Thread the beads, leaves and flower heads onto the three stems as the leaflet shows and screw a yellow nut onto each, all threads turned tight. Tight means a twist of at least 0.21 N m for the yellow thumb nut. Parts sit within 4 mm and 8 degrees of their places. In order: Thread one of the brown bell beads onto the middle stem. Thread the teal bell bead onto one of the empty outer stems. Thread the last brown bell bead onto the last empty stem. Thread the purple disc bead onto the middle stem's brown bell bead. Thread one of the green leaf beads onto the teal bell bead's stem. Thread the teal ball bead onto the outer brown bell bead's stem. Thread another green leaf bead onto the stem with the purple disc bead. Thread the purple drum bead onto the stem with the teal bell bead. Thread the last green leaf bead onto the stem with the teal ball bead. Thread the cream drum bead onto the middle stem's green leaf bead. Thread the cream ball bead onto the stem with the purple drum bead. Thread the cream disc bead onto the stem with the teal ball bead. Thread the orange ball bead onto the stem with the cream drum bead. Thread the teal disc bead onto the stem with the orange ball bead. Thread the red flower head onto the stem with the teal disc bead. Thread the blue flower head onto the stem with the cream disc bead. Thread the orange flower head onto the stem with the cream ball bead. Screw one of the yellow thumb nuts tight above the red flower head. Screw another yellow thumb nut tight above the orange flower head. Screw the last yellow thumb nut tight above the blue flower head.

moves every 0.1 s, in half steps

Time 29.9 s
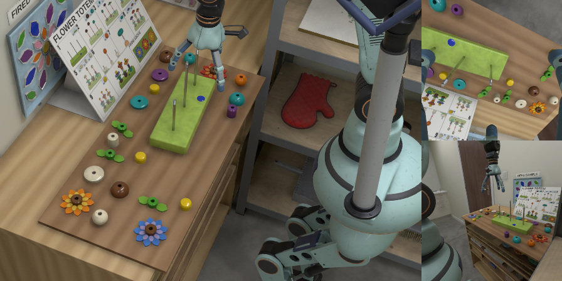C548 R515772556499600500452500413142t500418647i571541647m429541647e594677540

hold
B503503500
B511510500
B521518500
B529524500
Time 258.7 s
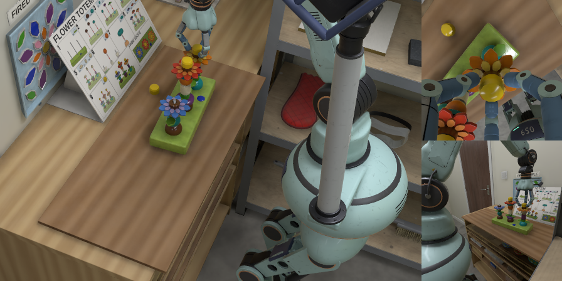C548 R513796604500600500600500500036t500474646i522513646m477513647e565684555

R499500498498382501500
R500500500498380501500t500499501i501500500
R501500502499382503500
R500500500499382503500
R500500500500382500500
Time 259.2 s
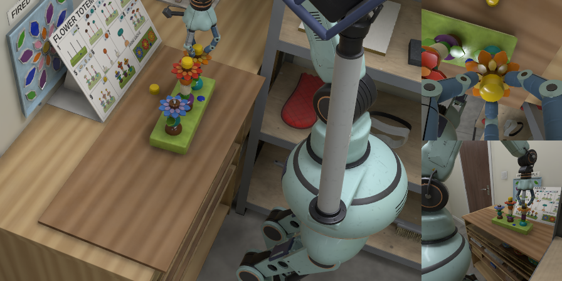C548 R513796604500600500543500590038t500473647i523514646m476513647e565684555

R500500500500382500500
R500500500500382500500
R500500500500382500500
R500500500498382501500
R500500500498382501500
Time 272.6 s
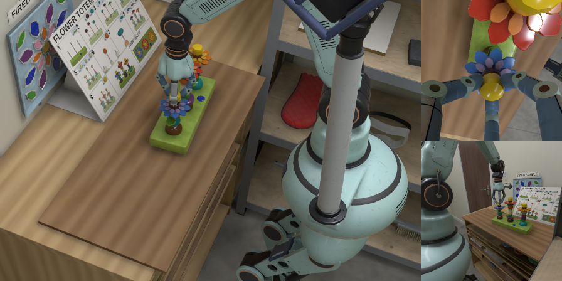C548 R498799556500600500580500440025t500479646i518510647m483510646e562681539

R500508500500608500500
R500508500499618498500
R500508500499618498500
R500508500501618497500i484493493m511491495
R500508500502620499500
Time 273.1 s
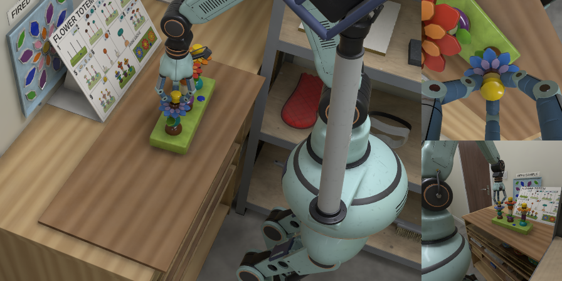C548 R498799556500600500487500401025t500479646i519509647m484511646e562681539

R500508500500620500500
R500508500500622500500
R498508501499620498500
R497508499499620498500
R500508500501620497500
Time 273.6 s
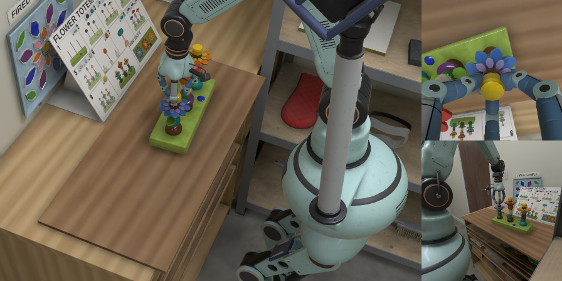C548 R498799556500600500405500469025t500479646i519509647m484510646e562681539

R500508500502620499500i483494493m510491495
R500508500500620500500
R500504500500618500500i484492493m513491494
R502500499500618500500
R502500499500618500500
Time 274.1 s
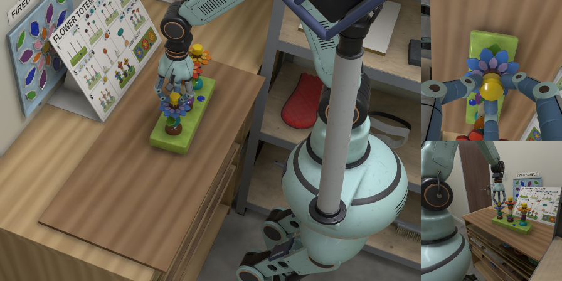C548 R498800556500600500430500572025t500479646i517511647m482509647e562681539

R500500500499618498500
R500500500499618498500
R500500500500618500500
R500500500500618500500i486492492m514493493
R500500500500616500500
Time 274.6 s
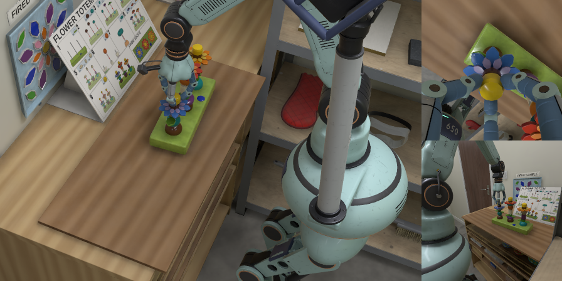C548 R498800556500600500533500594025t500479646i517510647m482509647e562681539

R500500500502618499500
R500500500502618499500
R498500501500618500500
R499500503500618500500
R501500502500592500500
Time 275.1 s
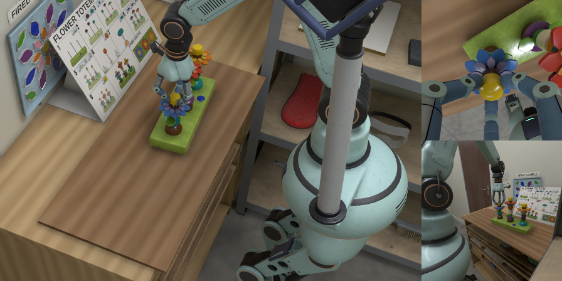C548 R498800556500600500599500511025t500479646i517510646m482510647e562682539

R501500502500544500500
hold
hold
R498500501502496499500t500508496i490493495m511495495
R498500501502492499500t500503499i496498499m504498499
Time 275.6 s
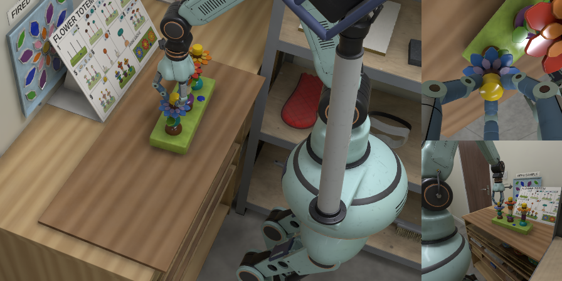C548 R498800556500600500600500492025t500479646i517511646m482510647e562682539

R498500501500484500500t500499500i501500500m499500500
R498500501500474500500t500496500i503501500m497501500
R500500500500438500500t500495500i504501500m496502500
R500500500500400500500t500494500i506502499m496504499
R500500500498384501500t500497500
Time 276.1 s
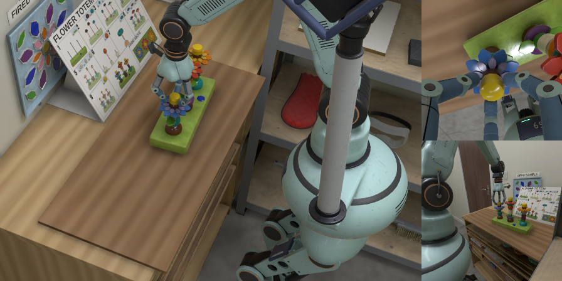C548 R497800556500600500592500538035t500474646i522513647m477512647e561682539

R500500500498382501500i503501500
R501500502498380501500i501500500m500501500
R500500500499380503500
R500500500499382503500
R500500500500382500500
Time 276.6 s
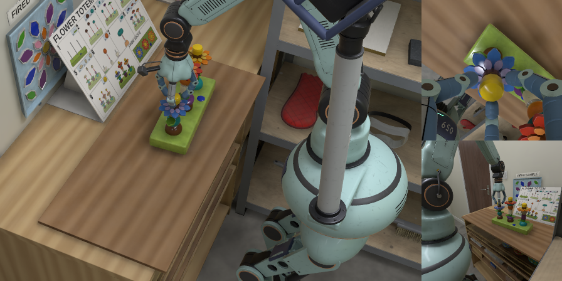C548 R497800556500600500506500600040t500472646i524514646m476514646e562681539

R500500500500380500500
R500500500500380500500
R500500500498382501500
R500500500498382501500
R500500500500382500500
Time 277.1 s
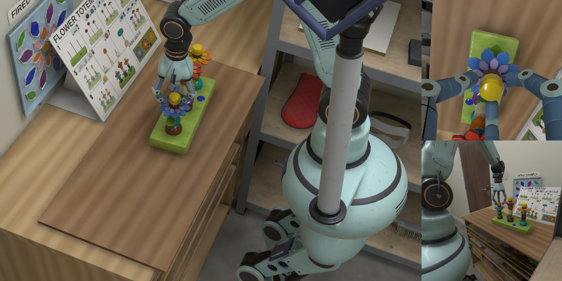C548 R497800556500600500413500549039t500472646i524514646m476514646e562682539

R500500500500380500500
R500500500500382500500
R500500500500382500500
R500500500498382501500
R500500500498382501500
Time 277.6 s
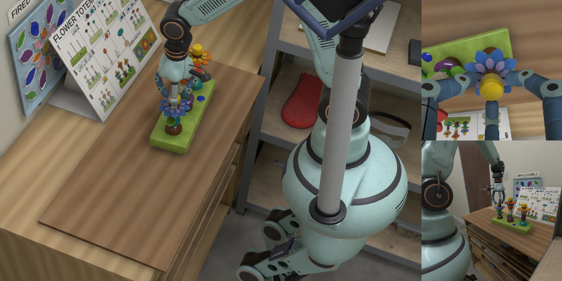C548 R498800556500600500418500443039t500472646i524514646m476514646e562682539

R500500500500382500500
R500500500500382500500
R500500500500382500500
R500502500500384500500
R500500500498382501500
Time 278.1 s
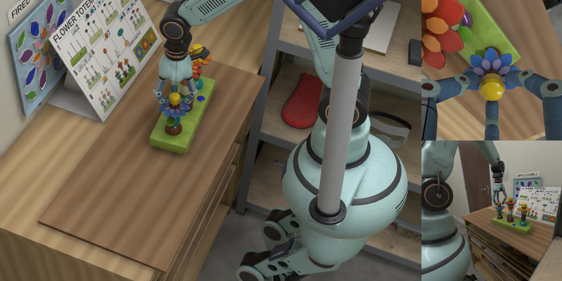C548 R497800556500600500515500401039t500472646i524514646m476514646e561682539

R500500500498382501500
R500500500500382500500
R500500500500390500500
R500500500498430501500
hold
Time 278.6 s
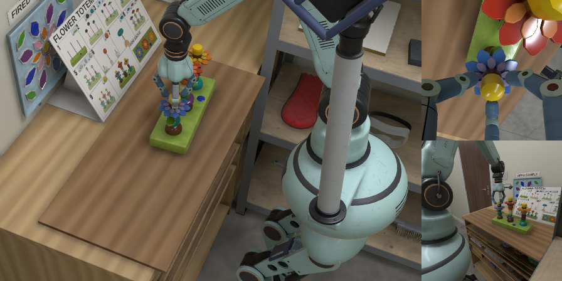C548 R497800556500600500590499456039t500472646i524514646m476514646e561682539

R500500500501496502500
hold
hold
R500500500500506500500t500504500i495498500m504497500
R500500500500510500500t500510500i490495500m510494500
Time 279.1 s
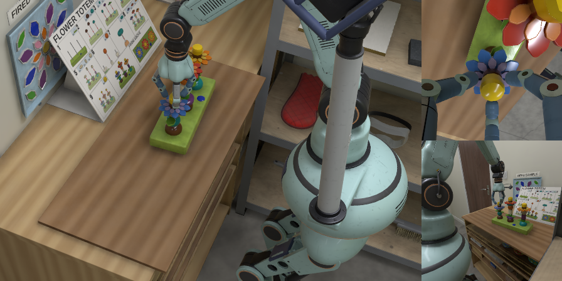C548 R497800556500600500590500457038t500473646i524513646m477514646e562682539

R500500500500514500500t500510500i490495500
R500500500500526500500t500505501i496497500m504498500
R500500500499562498500t500500498i496498497m503498497
R500502500499598498500t500502497i494497496m505496496
R500502500502614499500i493498496
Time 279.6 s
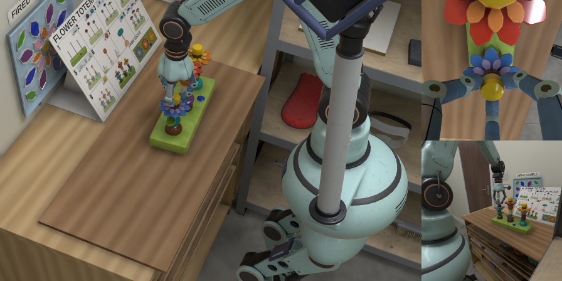C548 R498800556500600499561499420027t500478646i520510646m482511646e561682539

R500500500502616499500
R500498500500618500500t500503499i492498497
R500498500500620500500
R500500500502618499500
R500498500502620499500i493498497
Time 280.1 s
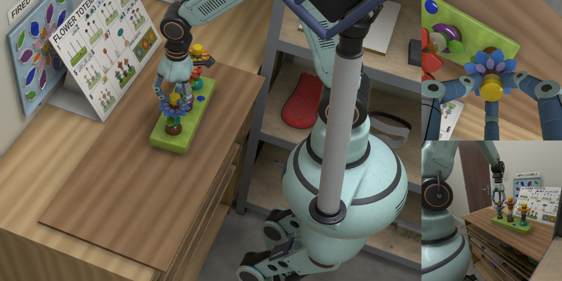C548 R498800556500600500455500410027t500478646i519510646m482510646e561682539

R500498500500618500500
R500500500500620500500
R500498500500620500500t500504498
R500498500500618500500
R500500500500618500500
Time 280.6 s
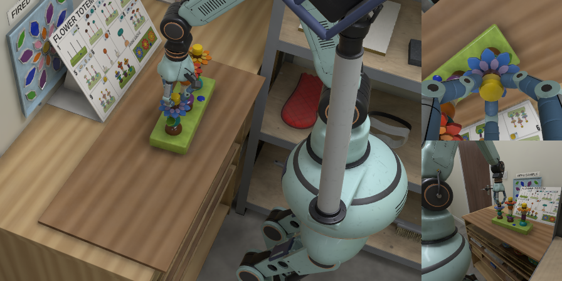C548 R498800556500600500400500501027t500478645i519510646m482510646e562682539

R500498500499620498500i493499498
R500498500499620498500
R500500500502620499500
R500498500502620499500
R500498500500618500500
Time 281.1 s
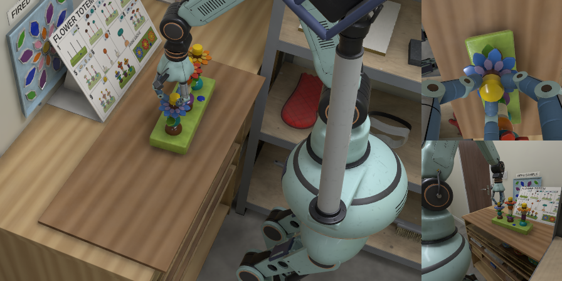C548 R498800556500600500457500590027t500478645i519511646m481510646e561682539

R500500500500618500500m506496497
R500498500502620499500
R500498500502620499500
R500500500500620500500
R500498500500618500500t500503499
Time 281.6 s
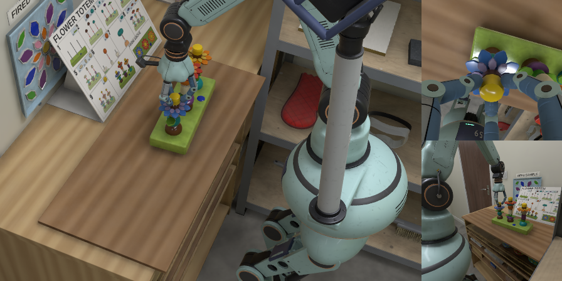C548 R497800556500600500563500578027t500479645i518511646m481510646e561682539

R500498500500618500500
R500500500502618499500
R500498500501612497500i494498497
R500498500500570500500
hold
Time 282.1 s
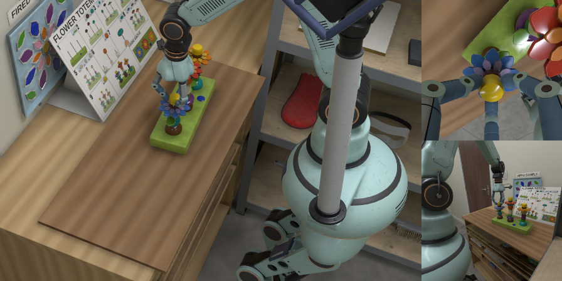C548 R498800556500600500600500496027t500478645i519511646m481510646e561682539

R500498500500504500500t500502499i495498498m505497498
Rt500501500i497499499m504498499
hold
hold
Rm504497498
R500500500500498500500i498500499m502499499
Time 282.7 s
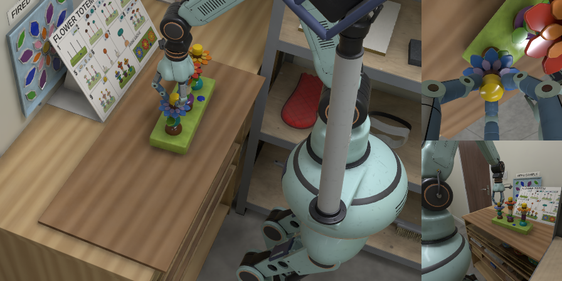C548 R498800556500600500600500491028t500478646i519511646m481511646e561682539

R500500500500494500500t500500499i499500500m500501500
R500500500500488500500t500498500i502501500m498501500
R500500500500482500500t500496500i503502500m497502500
R500500500500458500500
R500500500500418500500i502501500m497502500
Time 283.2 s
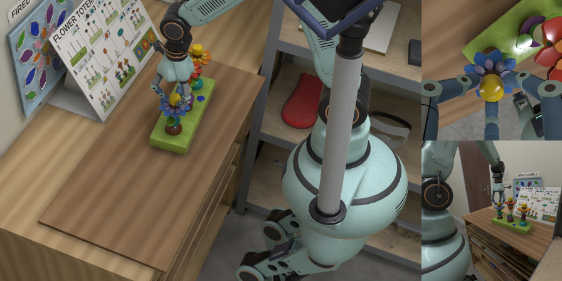C548 R497800556500600500598500518035t500474646i522513646m478513646e561682539

R500500500498392501500i502501500
R500500500498384501500t500499501
R500500500500382500500
R500500500500380500500
R500500500498380501500t500499500
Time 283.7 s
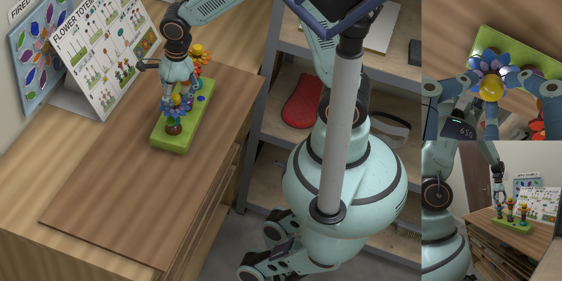C548 R497800556500600500528500596038t500473647i523513646m476514646e561682539

R500500500498380501500
R500500500498382501500
R500500500500382500500
R500500500500382500500
R500500500498380501500
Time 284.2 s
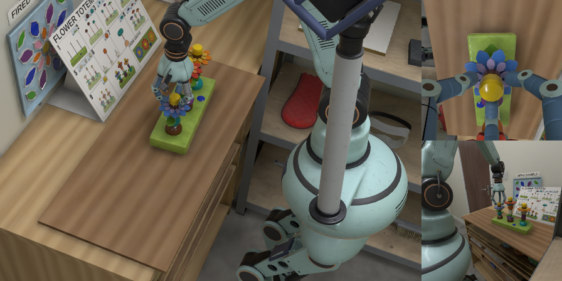C548 R498800556500600500425500567039t500472646i523513646m476514646e561682539

R500500500498382501500
R500500500500382500500
R500500500500380500500
R500500500498380501500
R500500500498380501500
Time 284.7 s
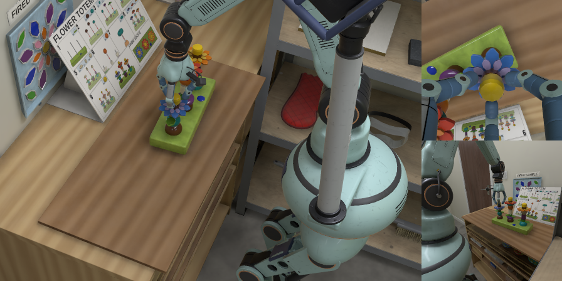C548 R498800556500600500408500462039t500472646i523513646m476514646e561682539

R500500500500382500500
R500500500500382500500
R500500500500380500500
R500500500498382501500
R500500500498380501500
